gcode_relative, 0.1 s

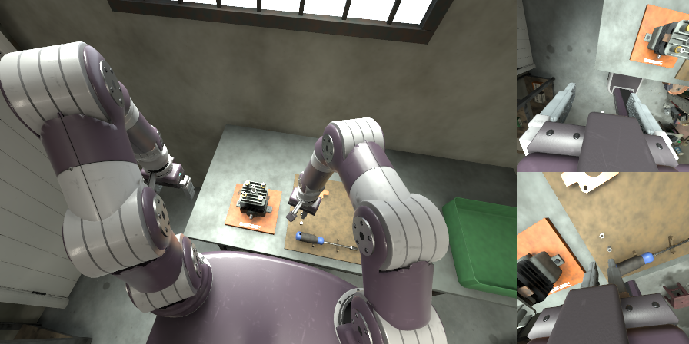R 394 -61 903, 1 0 -100, -26 -97 0, 20. L 298 332 1089, 0 0 -100, 0 -100 0, 94. Base. Camera 11 15 1722, 54 11 -84, 21 -98 0

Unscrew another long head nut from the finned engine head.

T1 G91 G1 X5.0 Y13.8 Z19.0 A0.1 B0.0 C-11.6 S20.1
T2 G91 G1 X0.1 Y0.4 Z-0.1
